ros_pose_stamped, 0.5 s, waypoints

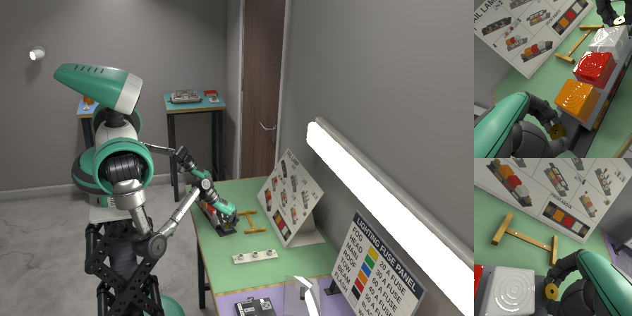R 411 -68 49, 0 0 -100, 94 -34 0, 17, tips 8 31 123, 25 61 125, 7 65 125, -10 42 56, -22 41 51. L 370 195 48, 0 0 -100, -94 34 0, 17, tips 22 -30 124, 24 -64 125, 6 -60 124, -10 -42 56, -22 -42 51. Base. Camera 10 -1458 1124, 27 84 -46, 96 -29 2
right_pose: {position: {x: 0.4106, y: -0.0683, z: 0.0488}, orientation: {x: 0.818, y: 0.576, z: 0.000, w: 0.003}}
right_gripper: {position: 0.0165}
right_thumb: {thumb_x: 0.0081, thumb_y: 0.0313, thumb_z: 0.1232}
right_index: {index_x: 0.0250, index_y: 0.0607, index_z: 0.1247}
right_middle: {middle_x: 0.0074, middle_y: 0.0650, middle_z: 0.1254}
right_ring: {ring_x: -0.0099, ring_y: 0.0421, ring_z: 0.0559}
right_little: {little_x: -0.0218, little_y: 0.0414, little_z: 0.0507}
left_pose: {position: {x: 0.3699, y: 0.1952, z: 0.0480}, orientation: {x: -0.575, y: 0.818, z: 0.000, w: 0.001}}
left_gripper: {position: 0.0168}
left_thumb: {thumb_x: 0.0221, thumb_y: -0.0305, thumb_z: 0.1243}
left_index: {index_x: 0.0241, index_y: -0.0645, index_z: 0.1255}
left_middle: {middle_x: 0.0056, middle_y: -0.0601, middle_z: 0.1245}
left_ring: {ring_x: -0.0100, ring_y: -0.0418, ring_z: 0.0562}
left_little: {little_x: -0.0219, little_y: -0.0420, little_z: 0.0509}
base: {forward: 0.0000, left: 0.0000, turn_left: 0.000}

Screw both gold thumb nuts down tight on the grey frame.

right_pose: {position: {x: 0.4098, y: -0.0699, z: 0.0505}, orientation: {x: 0.616, y: 0.788, z: -0.002, w: 0.000}}
right_gripper: {position: 0.0237}
right_thumb: {thumb_x: 0.0065, thumb_y: 0.0275, thumb_z: 0.1225}
right_index: {index_x: 0.0245, index_y: 0.0645, index_z: 0.1243}
right_middle: {middle_x: 0.0073, middle_y: 0.0696, middle_z: 0.1256}
right_ring: {ring_x: -0.0102, ring_y: 0.0420, ring_z: 0.0570}
right_little: {little_x: -0.0211, little_y: 0.0405, little_z: 0.0513}
left_pose: {position: {x: 0.3690, y: 0.1930, z: 0.0490}, orientation: {x: -0.781, y: 0.624, z: -0.001, w: 0.000}}
left_gripper: {position: 0.0241}
left_thumb: {thumb_x: 0.0231, thumb_y: -0.0263, thumb_z: 0.1246}
left_index: {index_x: 0.0235, index_y: -0.0690, index_z: 0.1256}
left_middle: {middle_x: 0.0057, middle_y: -0.0636, middle_z: 0.1247}
left_ring: {ring_x: -0.0100, ring_y: -0.0408, ring_z: 0.0562}
left_little: {little_x: -0.0215, little_y: -0.0418, little_z: 0.0512}
base: {forward: 0.0000, left: 0.0001, turn_left: 0.000}
